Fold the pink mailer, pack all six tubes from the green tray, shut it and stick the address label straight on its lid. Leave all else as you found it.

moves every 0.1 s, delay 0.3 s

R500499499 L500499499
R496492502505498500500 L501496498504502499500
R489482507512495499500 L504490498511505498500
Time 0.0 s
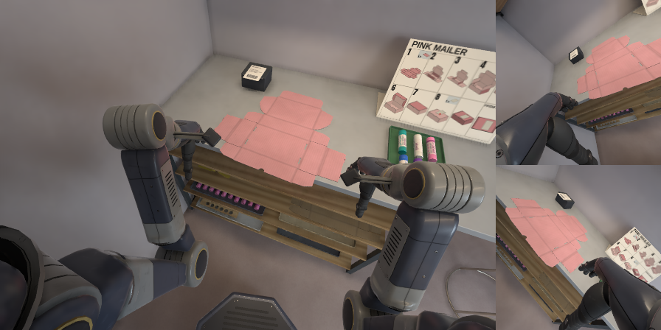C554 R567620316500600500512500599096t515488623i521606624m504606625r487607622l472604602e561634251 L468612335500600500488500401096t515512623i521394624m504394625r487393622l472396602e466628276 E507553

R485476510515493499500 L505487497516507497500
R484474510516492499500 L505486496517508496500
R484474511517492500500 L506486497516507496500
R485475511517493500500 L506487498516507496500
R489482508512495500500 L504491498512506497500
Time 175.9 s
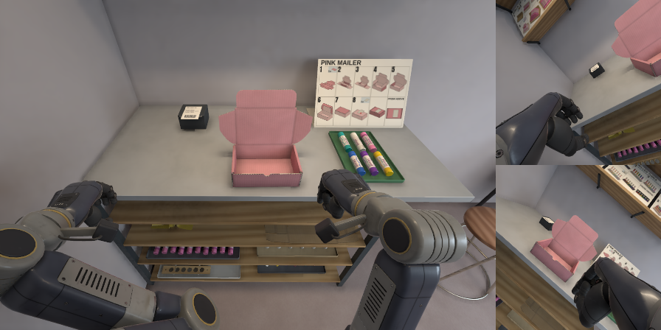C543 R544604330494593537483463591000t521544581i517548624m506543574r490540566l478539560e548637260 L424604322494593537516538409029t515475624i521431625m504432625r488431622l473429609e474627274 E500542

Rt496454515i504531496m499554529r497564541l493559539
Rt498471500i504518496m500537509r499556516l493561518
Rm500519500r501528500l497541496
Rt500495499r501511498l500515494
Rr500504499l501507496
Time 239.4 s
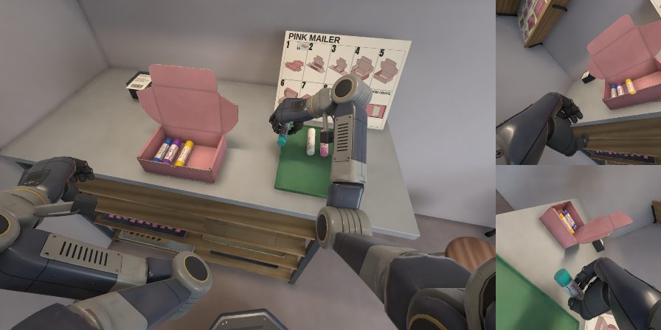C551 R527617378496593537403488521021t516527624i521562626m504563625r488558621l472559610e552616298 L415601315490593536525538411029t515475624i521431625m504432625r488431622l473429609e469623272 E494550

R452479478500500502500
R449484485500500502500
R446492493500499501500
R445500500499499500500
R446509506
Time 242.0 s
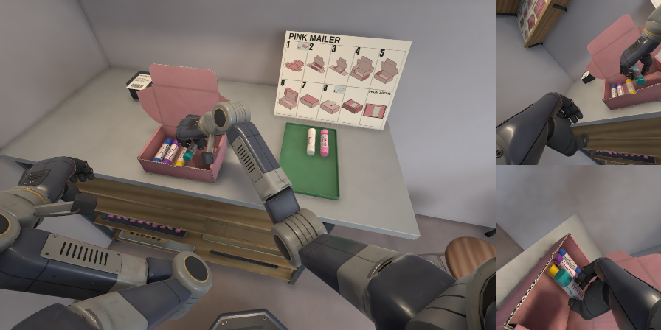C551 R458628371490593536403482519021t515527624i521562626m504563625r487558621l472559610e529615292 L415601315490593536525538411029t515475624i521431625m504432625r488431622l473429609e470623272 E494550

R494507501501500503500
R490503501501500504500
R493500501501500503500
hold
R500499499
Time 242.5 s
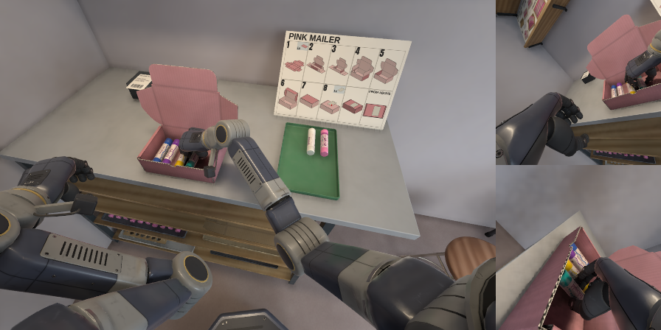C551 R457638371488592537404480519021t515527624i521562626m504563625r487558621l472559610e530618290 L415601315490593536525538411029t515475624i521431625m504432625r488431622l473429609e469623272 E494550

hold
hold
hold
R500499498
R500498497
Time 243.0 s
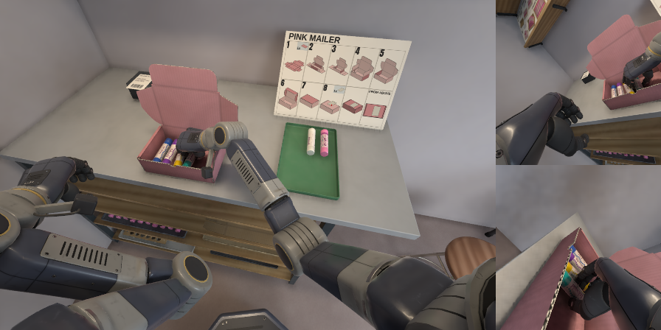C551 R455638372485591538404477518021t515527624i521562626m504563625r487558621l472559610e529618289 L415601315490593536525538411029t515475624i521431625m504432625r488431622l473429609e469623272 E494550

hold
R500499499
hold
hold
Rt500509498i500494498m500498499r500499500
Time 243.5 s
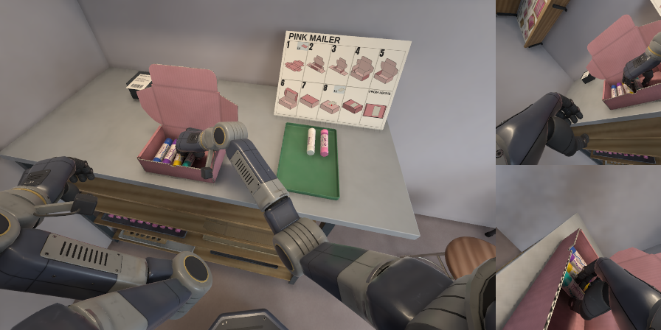C551 R454638371485591538404477518021t515527624i521562626m504563625r487558621l472559610e529618289 L415601315490593536525538411029t515475624i521431625m504432625r488431622l473429609e469623272 E494550

Rt499500500i500499500m500499500r500499500
Rt500498500i500502500m500502500r500502500l500502500
Rt500498500i500503500m500503500r500503500l500503500
Rt500497500i500504500m500504500r500505500l500505500
Rt500494500i500510500m500508500r500510500l501509500
Rt500494500i500510500m500509501r500511500l500513500
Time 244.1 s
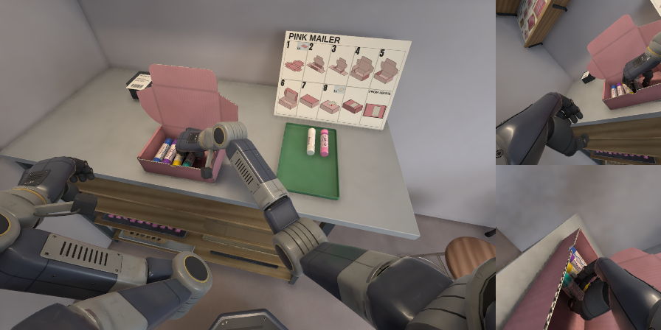C551 R454638371485591538404477518024t515525625i521563626m504564625r487558621l472559610e529618289 L415601315490593536525538411029t515475624i521431625m504432625r488431622l473429609e469623272 E494550

Rr500512500
Rm500503500l500509499
Rt501498500
hold
Rt501498500m500501500l500501500
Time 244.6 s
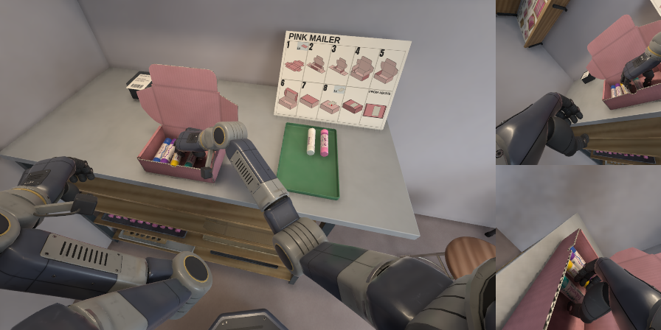C551 R454638372485591538404477518040t514520624i522574626m504574626r487571621l472573610e529618289 L415601315490593536525538411029t515475624i521431625m504432625r488431622l473429609e469623272 E494550

hold
hold
R501493499
R501482499t501498500
R501466499t501500500
R502453499t500501500
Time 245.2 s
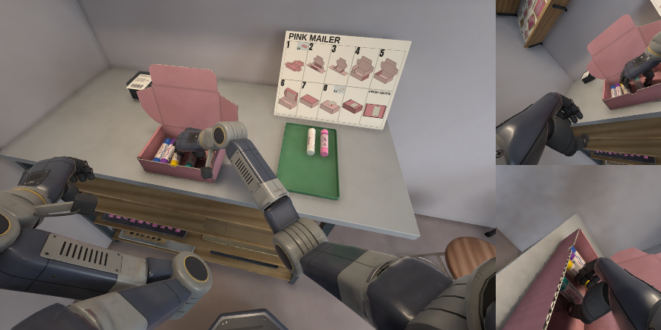C551 R454638371485592537404477518042t515518624i522575626m504575625r487575621l473578609e529618289 L415601315490593536525538411029t515475624i521431625m504432625r488431622l473429609e469623272 E494550

R513453495500500499500e496490509
R530464489
R545477484501501499500
R556489483
R560496485500501498500
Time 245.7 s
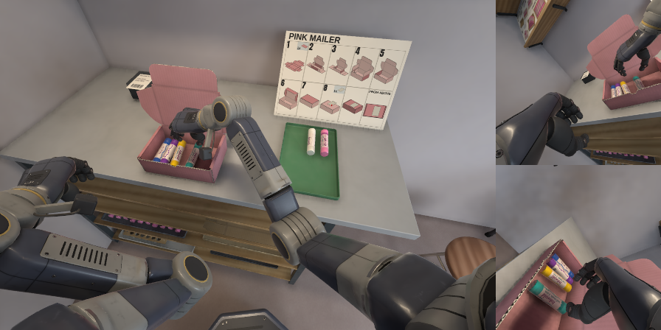C551 R458617370486591538404477518042t516518624i522575626m504575625r487575621l473578609e528614293 L415601315490593536525538411029t515475624i521431625m504432625r488431622l473429609e470623272 E494550

R561499489500501498500
R561500494500501498500
R562501500500501498500
R561502506500501497500
R560503512
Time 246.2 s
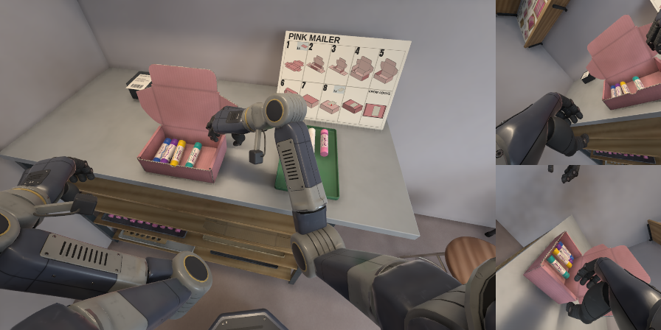C551 R489613363488591540404479520042t515518624i522575626m504575625r487575621l473578609e538622289 L415601315490593536525538411029t515475624i521431625m504432625r488431622l473429609e469623272 E494550

R558504518499500497500
R556505523499500496500
R554506527498501496500
R552507529498500497500e517481521
R552507530498500496500
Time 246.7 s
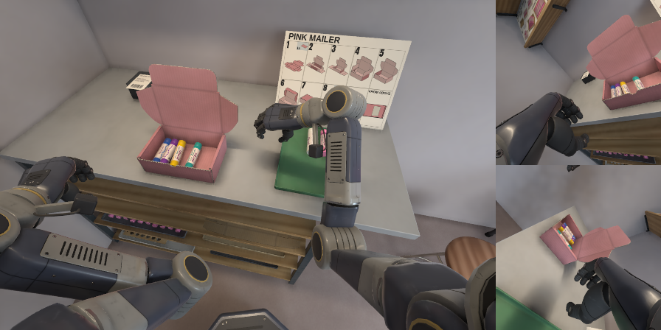C551 R522614370493591540404484521042t515518624i522575626m504575625r487575621l473578609e549622291 L415601315490593536525538411029t515475624i521431625m504432625r488431622l473429609e469623272 E494550

R551507531498500495500
R543512526498500496500
R529520517498500497500
R515519508
R505508502
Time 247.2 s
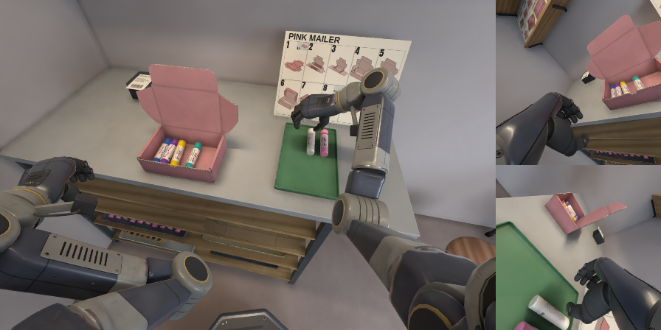C551 R551619387500593536403492521042t515518624i522575626m504575625r487575621l473578609e560611302 L415601315490593536525538411029t515475624i521431625m504432625r488431622l473429609e469623272 E494550

R500501499501500499500
hold
hold
hold
hold
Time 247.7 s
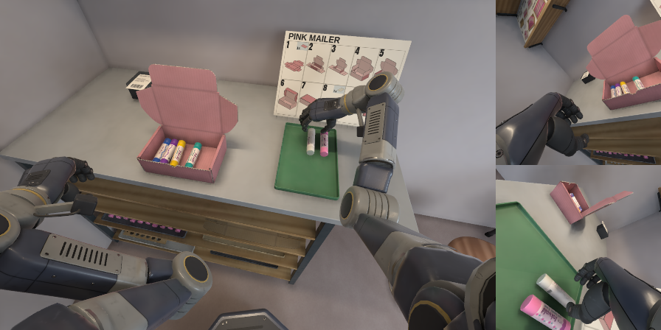C551 R557625390502594535402494521042t515518624i522575626m504575625r487575621l473578609e564608304 L415601315490593536525538411029t515475624i521431625m504432625r488431622l473429609e469623272 E494550

R499499499
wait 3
R499510499
R499520498
R500522498
R500518499
R500517498
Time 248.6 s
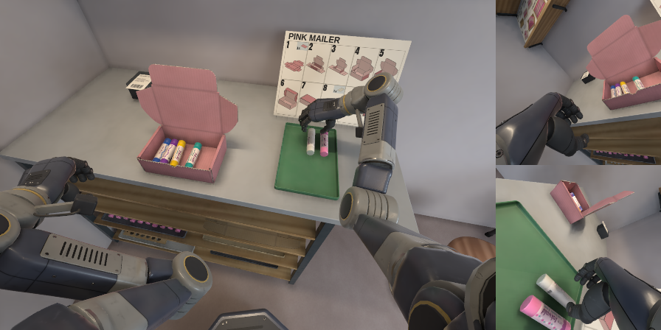C551 R556627391502594535402494521042t515518624i522575626m504575625r487575621l473578609e564608303 L415601315490593536525538411029t515475624i521431625m504432625r488431622l473429609e469624272 E494550

R499515499
R500509499
hold
hold
hold
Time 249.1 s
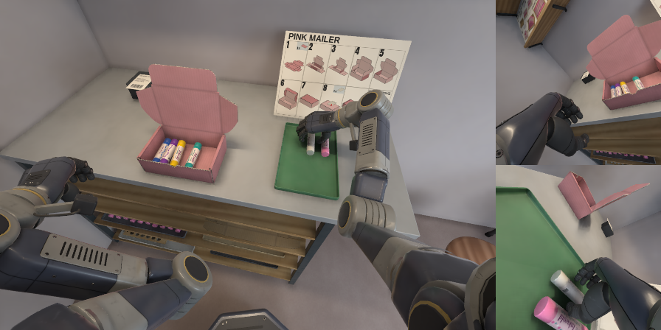C551 R556638390502594535402494521042t515518624i522575626m504575625r487575621l473578609e563612301 L415601315490593536525538411029t515475624i521431625m504432625r488431622l473429609e469623272 E494550

hold
R499499499
hold
Rt500505500i499494500m500495500r500496500l500494500
hold
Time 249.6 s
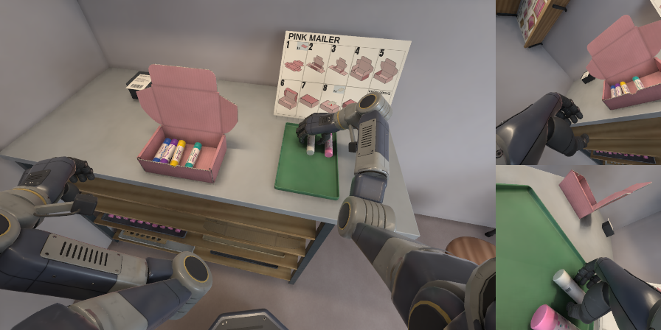C551 R556639390502594535402494521042t515518624i522575626m504575625r487575621l473578609e563612300 L415601315490593536525538411029t515475624i521431625m504432625r488431622l473429609e469623272 E494550

Ri500494500m500495500r500495500
Rt500504500i500493500m500495500r500496500l500495500
Rt499504500i500493500m500495500r500496500l500495500
Rt499504500i500493500m500495500r500496500l500495500
Rt500504500i500493500m500495500r500496500l500495500
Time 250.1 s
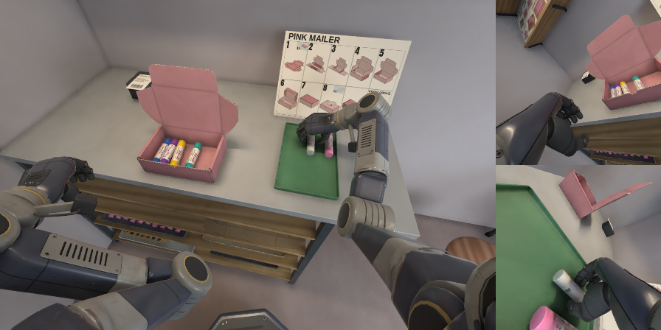C551 R556639390502594535402494521033t516523624i521570626m504571625r487571621l472572609e563612300 L415601315490593536525538411029t515475624i521431625m504432625r488431622l473429609e469623272 E494550

Rt500499500i500498499m500495500r500496500l500495500
Rm500495500r500496500l500495500
R500499499t501506499i500494499m500500499r500491500l500493500
Rt501514497i500492498m500500499
Rt502521495i500489498m500498499
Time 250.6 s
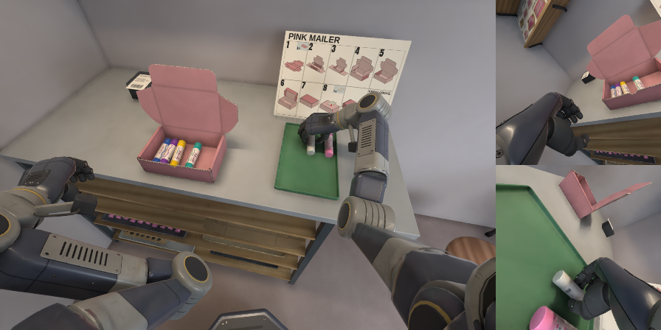C551 R556639390502594535402494521023t515525625i521562626m504564626r487565621l472564609e563612300 L415601315490593536525538411029t515475624i521431625m504432625r488431622l473429609e469623272 E494550

Rt502521494i499489496m500496498
Ri499488496
Rt501518495i499487496r501497499
R500496499m500496499
R501490499
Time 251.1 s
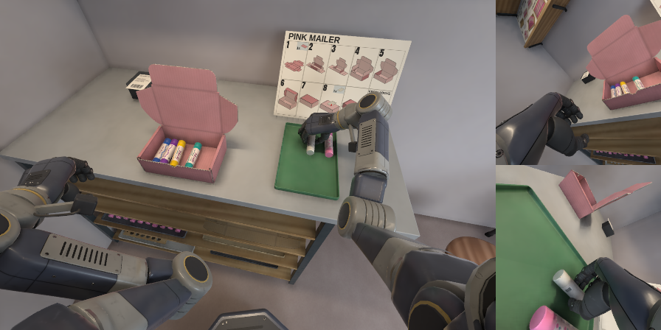C551 R556639390502594535402494521021t515527624i522562626m504563625r487559622l472558609e563612300 L415601315490593536525538411029t515475624i521431625m504432625r488431622l473429609e469623272 E494550

R500478498
R498466497
R487463492501500501500
R469471482501500502500
R455480473502500502500
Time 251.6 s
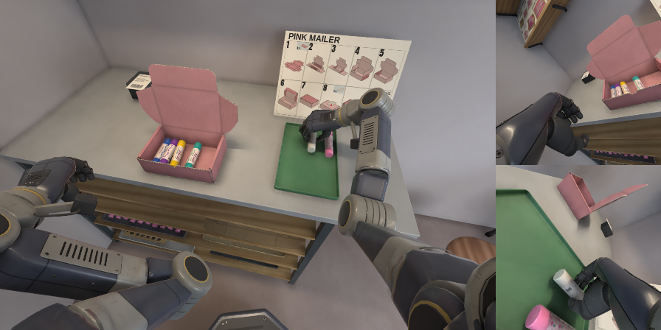C551 R556634390502594535402494521021t516527624i522562627m504563625r488558622l472557609e564611301 L415601315490593536525538411029t515475624i521431625m504432625r488431622l473429609e469623272 E494550

R450483470502500503500
R450482469502500503500
R450480470502500503500
R450478472502500503500
R451476474501500503500
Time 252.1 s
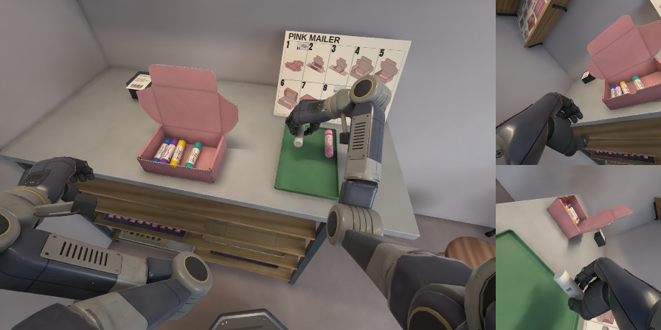C551 R539619380499593537403490521021t516527624i522562627m504563625r488558622l472557609e557616297 L415601315490593536525538411029t515475624i521431625m504432625r488431622l473429609e469623272 E494550

R449477477500500503500
R446481482500499502500t500518495r500497499e477496502
R443487490e475494503
R441496498499499501500
R441505504498499501500
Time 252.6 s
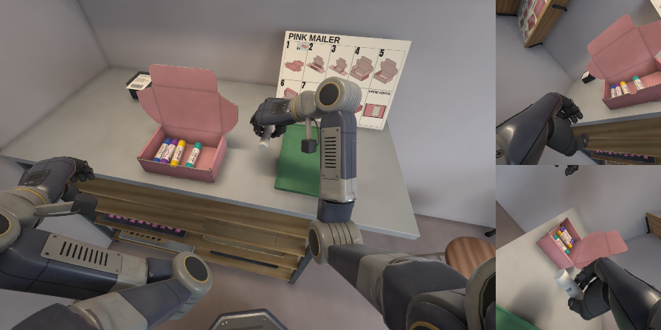C551 R511607365494591540403485521021t516527624i522562627m504563625r488558622l472557609e546620293 L415601315490593536525538411029t515475624i521431625m504432625r488431622l473429609e469624272 E494550

R443512509499499501500
R446518513499498501500
R447523515
R460519513499499500500
R483509506
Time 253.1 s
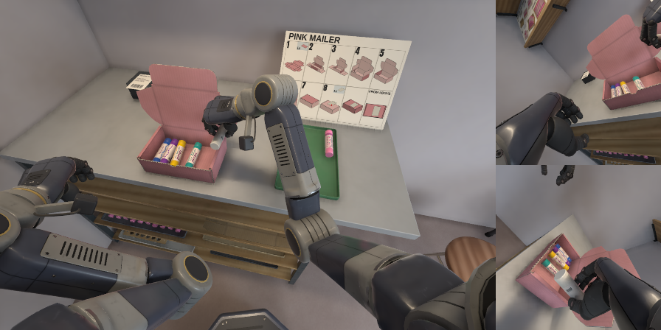C551 R479607365492592538403484520020t515527624i522562626m504563625r487558622l472557609e534615295 L415601315490593536525538411029t515475624i521431625m504432625r488431622l473429609e469623272 E494550

R498501501501500501500
hold
hold
hold
hold
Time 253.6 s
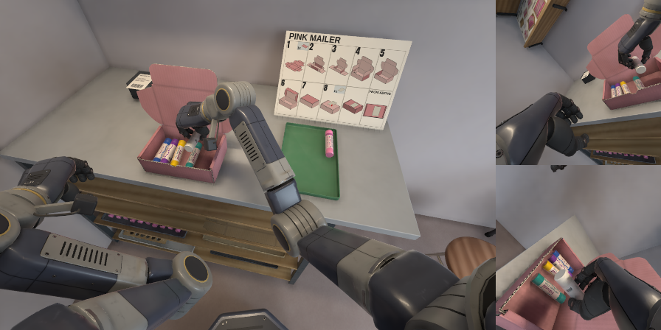C551 R462615370492593536403484518020t515527624i522562626m504563625r487558622l472557609e528611296 L415601315490593536525538411029t515475624i521431625m504432625r488431622l473429609e470623272 E494550

R503500500
hold
hold
hold
R526499491501500498500t499514497i499490497m500497499
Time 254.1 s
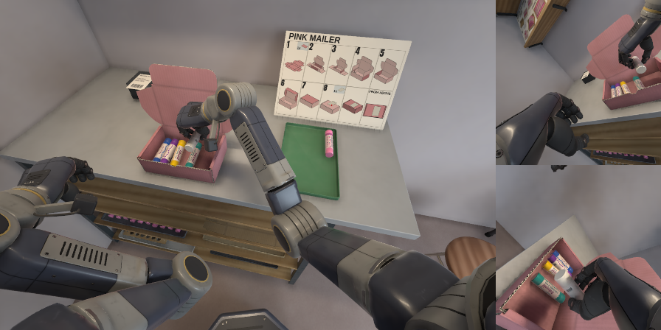C551 R462615370491593536403484518020t515527624i522562626m504563625r487558622l472557609e528612296 L415601315490593536525538411029t515475624i521431625m504432625r488431622l473429609e470623272 E494550

R551498484502500496500t500505499i500497499m500499500r500499500
R561498484501500495500t500499500i500501500m500501500r500501500l500501500
R562498487501500495500t500498500i500502500m500502500r500503500l500503500
R562499492501500495500t500497500i500503500m500504500r500504500l500504500
R562500497500500495500t500496500i500504500m500505500r500505500l500505500
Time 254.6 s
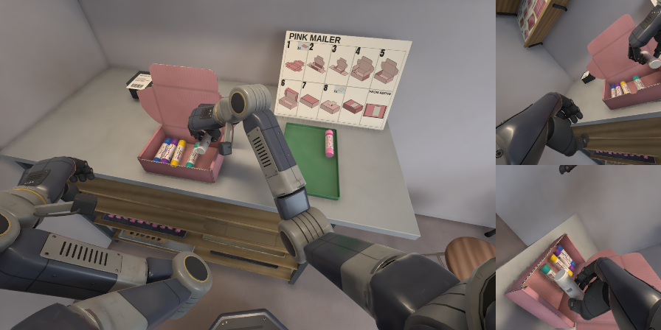C551 R474614367494592538403486518021t515526625i521562626m504563625r487558622l472557609e534616293 L415601315490593536525538411029t515475624i521431625m504432625r488431622l473429609e470623272 E494550

R562500502500500495500t500491500i500513499m500511500r500512500l500517500
R562500506500500495500t500495500i500511499m500508500e517499504
R561502511499500495500r500511500
R560502515499500495500i499502500l500504500
R559502519499501495500
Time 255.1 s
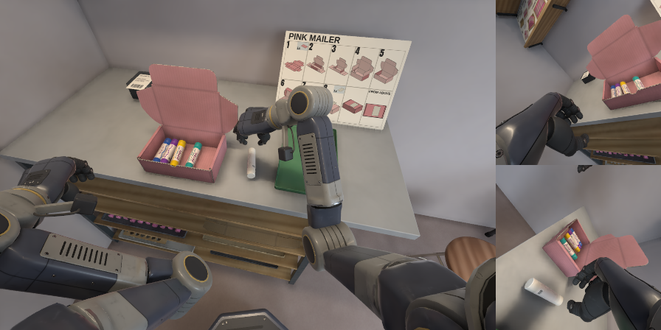C551 R507614365502592540402494518033t515521625i522568626m504569625r487565622l472565609e546621291 L415601315490593536525538411029t515475624i521431625m504432625r488431622l473429609e469623272 E494550

R557504522498501495500t500501500
R556504524498501494500
R555504525497501494500
R554505525496501493500
R552508523496501492500
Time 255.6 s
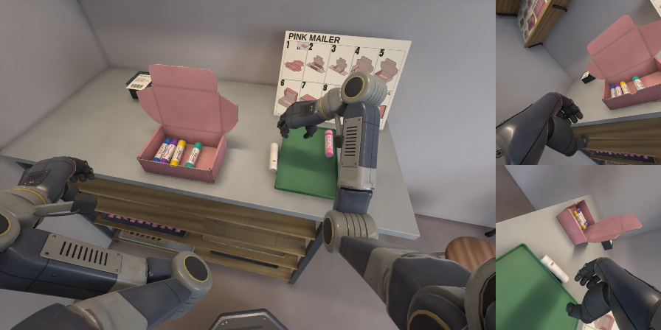C551 R541616374510592538402503518042t515518625i521576626m504575625r487576622l472577609e557616297 L415601315490593536525538411029t515475624i521431625m504432625r488431622l473429609e469623272 E494550

R539515516497501494500
R524520509498501496500
R510514504
R502504500
hold
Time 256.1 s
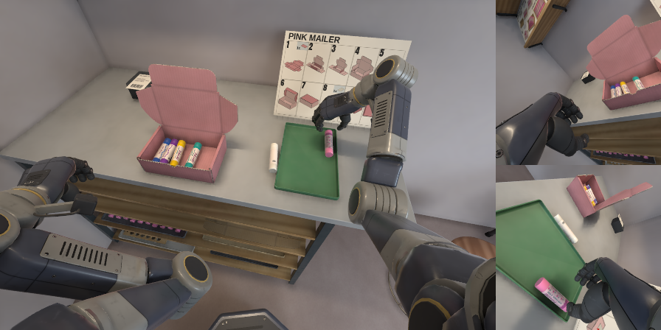C551 R569621387522593531403516519042t515519625i521576626m504575625r487576622l472577609e568604305 L415601315490593536525538411029t515475624i521431625m504432625r488431622l473429609e469623272 E494550

hold
hold
hold
R498499499
R497499499
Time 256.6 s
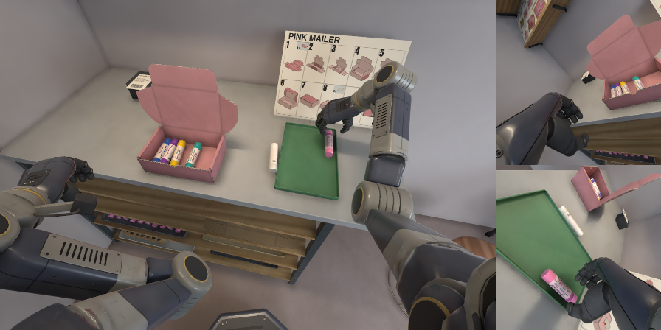C551 R572625388524592530404518519042t515519625i521576626m504575625r487576622l472577609e569604305 L415601315490593536525538411029t515475624i521431625m504432625r488431622l473429609e469623272 E494550

hold
hold
hold
R501510498500501500500
R501520498
R501522499
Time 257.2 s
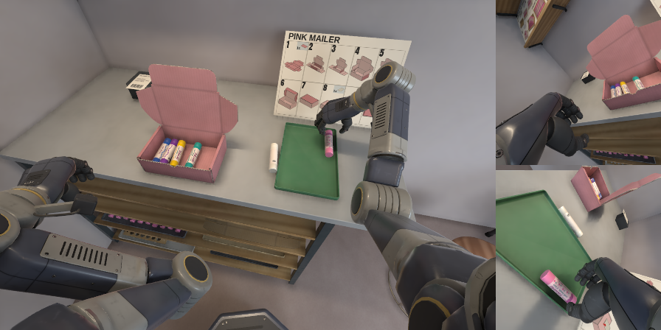C551 R571625388524592530404518519042t515519625i521576626m504575625r487576622l472577609e569604305 L415601315490593536525538411029t515475624i521431625m504432625r488431622l473429609e469623272 E494550

R500518499
R500516499
R500515499
R499509498
R500503499
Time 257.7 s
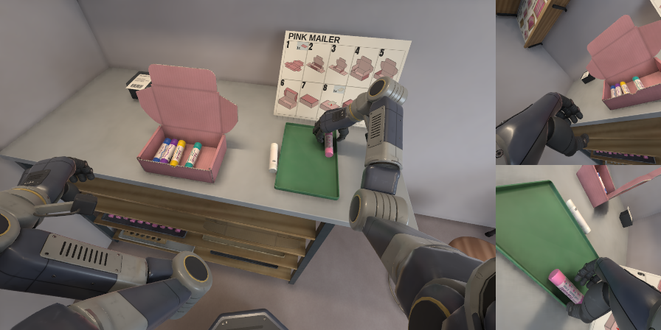C551 R572635388524592530404518520042t515519625i521576626m504575625r487576622l472577609e569608303 L415601315490593536525538411029t515475624i521431625m504432625r488431622l473429609e469623272 E494550

R500503499i501501500
hold
Rt500505500i501495500m500496500r500495500l501496500
Rt500506500m500495500r500494500l501495500
Rt500506500m500495500r500494500
Rt500501500i500495500m500495500r500494500l500496500
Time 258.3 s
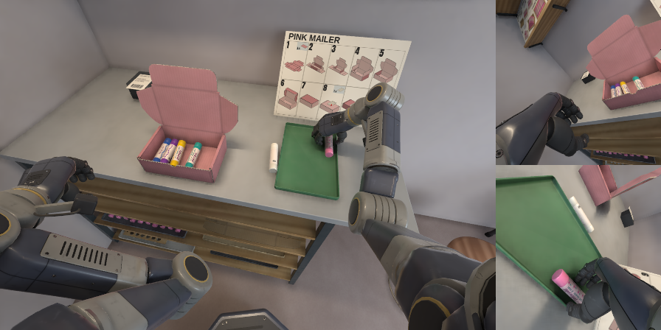C551 R572638388523592530404518520041t515519625i520574625m504575625r487576622l472577609e569609302 L415601315490593536525538411029t515475624i521431625m504432625r488431622l473429609e469623272 E494550

Ri500495500m500495500r500494500l500496500
Ri500495500m500495500r500494500l500495500
Ri500495500m500495500r500494500l500495500
R500501499i501495500m500495500r500494500l500495500
Ri501495500m500495500r500494500l500495500
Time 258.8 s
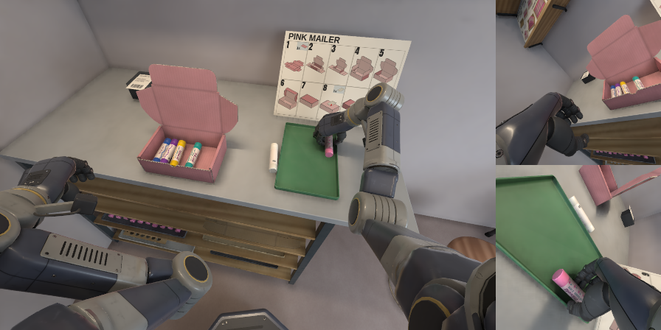C551 R572638388524592530404518520030t515521625i520566625m504566625r487566622l473570609e568609302 L415601315490593536525538411029t515475624i521431625m504432625r488431622l473429609e469623272 E494550

Ri500495500m500495500r500494499l500495500
Ri500495500m500495500r500494499l500495500
R500499499i500501500m500494500r500494500l500495500
R500494499t501509498i500498499m500499499r500498500l500494500
R500486499t501516497i500495498m500499498
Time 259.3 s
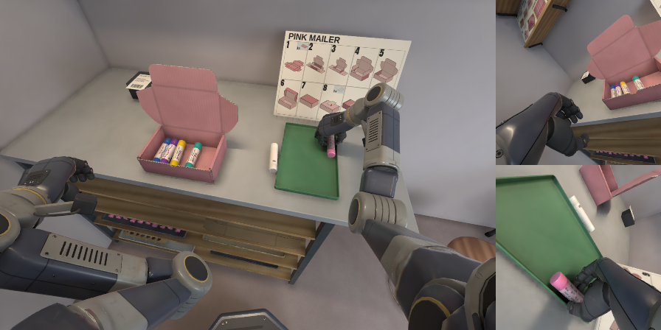C551 R572638388524592530404518520024t514521625i521559626m504559626r487556622l473562609e568609302 L415601315490593536525538411029t515475624i521431625m504432625r488431622l473429609e469623272 E494550

R499472498t501522495i499491497m500497497
R494463496t501515497i499492498
R476468489502501503500t501513497
R459479481503501506500i500491497
R450487476504501507500t501513497
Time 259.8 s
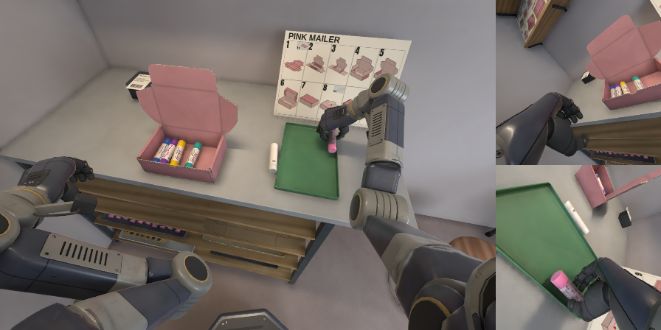C551 R571630388524592530404518520020t515524624i521560626m504559625r487554621l472555609e569607303 L415601315490593536525538411029t515475624i521431625m504432625r488431622l473429609e469623272 E494550

R448487475504501507500t501515496i500489496m501495498
R448485474503500507500t501517496i499489496m501494498
R448482475503500506500t501518496
R448481477502500506500
R448480479501500506500t502515497i499490497m500495498e477504496
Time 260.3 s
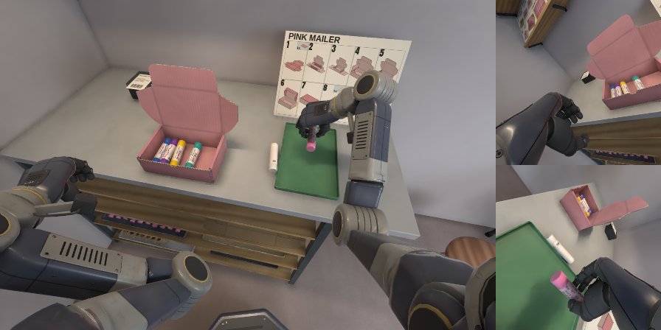C551 R547619377514592536403506523020t514524624i522560626m504559625r487553621l472555609e560615298 L415601315490593536525538411029t515475624i521431625m504432625r488431622l473429609e469623272 E494550

R447481481501500505500t502513497i499491497
R446482484501499505500
R444486489501499505500
R443490494500499504500t501513497i500491497m500496498
R442497498499498504500
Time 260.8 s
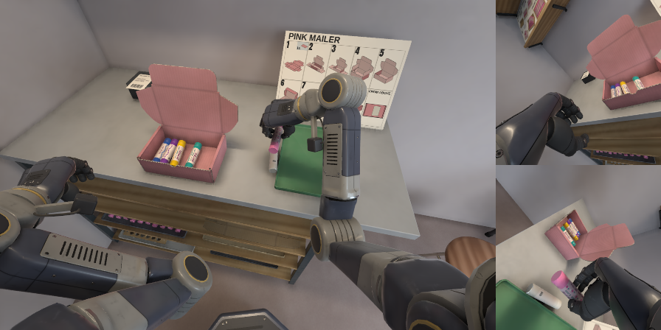C551 R518609366505592539403495523020t515524625i521560626m504559626r487553621l472555609e549619294 L415601315490593536525538411029t515475624i521431625m504432625r488431622l473429609e469623272 E494550

R442502502499498504500
R443508507500499504500t501515496i499490496m500495498
R444513510500499504500t501517496i499489496
R446517513499498503500t501518495
R451518513499498503500
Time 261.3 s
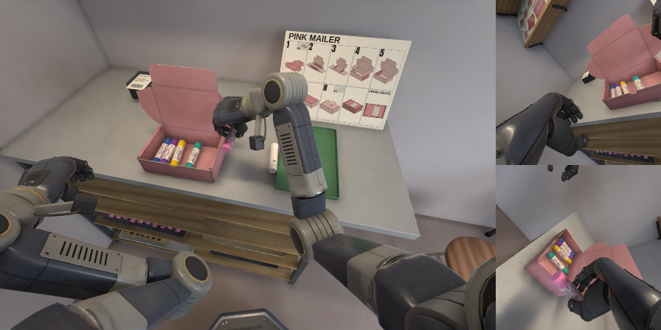C551 R485607364497593538403488520020t515524625i521560626m504559625r487553621l472555609e537616295 L415601315490593536525538411029t515475624i521431625m504432625r488431622l473429609e469623272 E494550

R471512508
R492504502
hold
Rt501512498i500491497
hold
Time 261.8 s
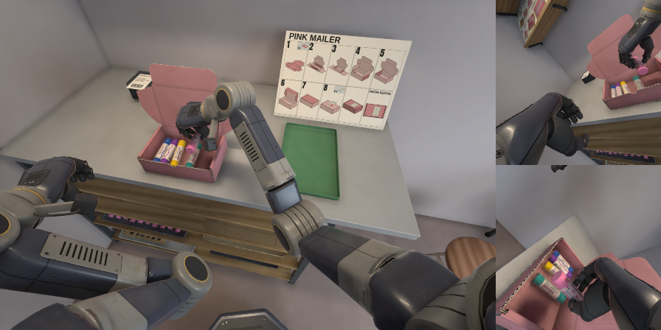C551 R462615370492593536403485519020t514525624i521560626m504559626r487553621l472555609e529611296 L415601315490593536525538411029t515475624i521431625m504432625r488431622l473429609e470623272 E494550

hold
R501500500m501496498
R502500500
hold
hold
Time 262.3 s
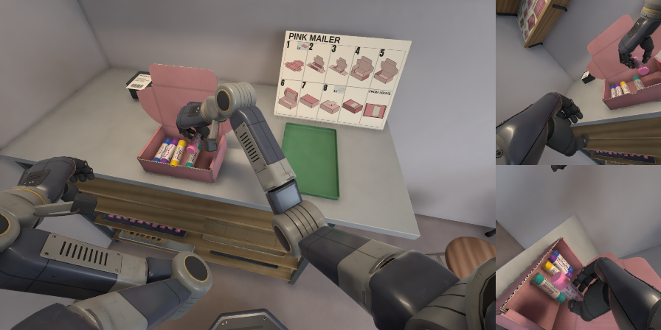C551 R462615370492593536403484518021t514524625i522559626m504559625r487553621l472555609e528612296 L415601315490593536525538411029t515475624i521431625m504432625r488431622l473429609e469623272 E494550

R501499499
hold
R514498495500499501500t501507499i499496499m500498499
R538497487500498504500t500499500i500499500m500499500
R555496483500497506500t500499500i500502500m500502500r500502500l500502500
R561496485500497505500t500497500i500503500m500503500r500503500l500503500
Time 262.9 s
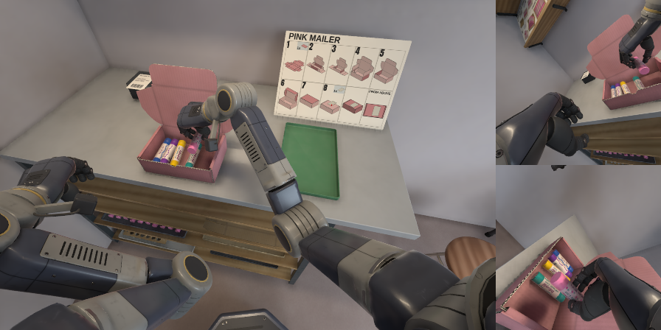C551 R463615370491593536403484518021t514524625i522559626m505559625r487553621l472555609e529612296 L415601315490593536525538411029t515475624i521431625m504432625r488431622l473429609e469623272 E494550

R561496488499497504500t500497500i500504500m500504500r500505500l500505500
R560495492498497504500t500494500i500510500m500511500r500512500l500512500e518507496
R560494497498497503500t501494500i500513500m500513500r500518500l500518500
R560494502498497501500t501498500l501512500
R560493507497499500500t501501500r500510500l500510500
